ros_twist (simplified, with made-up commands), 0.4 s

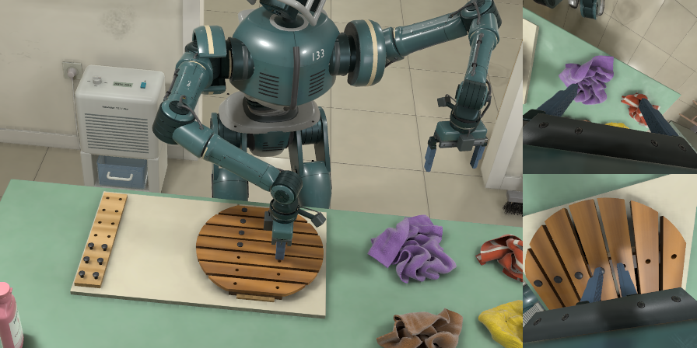R 505 -91 838, -1 1 -100, 97 -24 -1, 26. L 437 339 1016, 0 0 -100, 0 100 0, 110. Base. Camera 1766 -458 2218, -73 18 -66, 18 98 6

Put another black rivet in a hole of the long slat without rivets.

right_twist: {linear: {x: -0.032, y: -0.176, z: 0.049}, angular: {x: 0.00, y: 0.00, z: 0.00}}
right_gripper: {position: 0.027}
left_twist: {linear: {x: 0.000, y: 0.000, z: 0.000}, angular: {x: 0.00, y: 0.00, z: 0.00}}
left_gripper: {position: 0.110}
cmd_vel: {linear: {x: 0.000, y: 0.000}, angular: {z: 0.000}}
